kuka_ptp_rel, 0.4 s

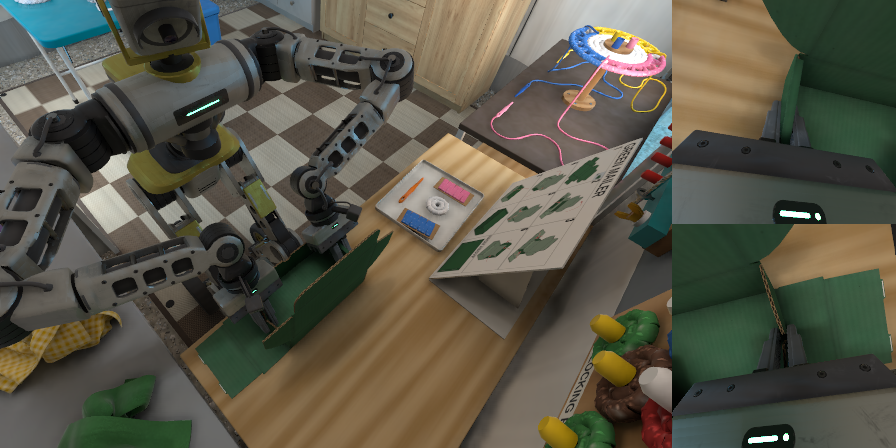R joints 88 45 -100 120 -123 77 -98, 452 -152 18, 44 -2 -90, -2 -100 1, 11. L joints 98 24 -115 115 47 -72 104, 473 59 20, 62 -2 -78, -2 -100 0, 10. Torso joints 268. Base. Camera 676 -243 687, -36 44 -82, 72 69 6

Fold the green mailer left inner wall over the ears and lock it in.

R: PTP_REL {A1 5.24, A2 1.15, A3 4.20, A4 2.07, A5 10.27, A6 5.04, A7 -2.75}
R: GRIP(12.9)
L: PTP_REL {A1 0.83, A2 0.58, A3 0.62, A4 0.78, A5 0.82, A6 -0.44, A7 -0.53}
L: GRIP(8.4)
SET_torso({t1 0.9})
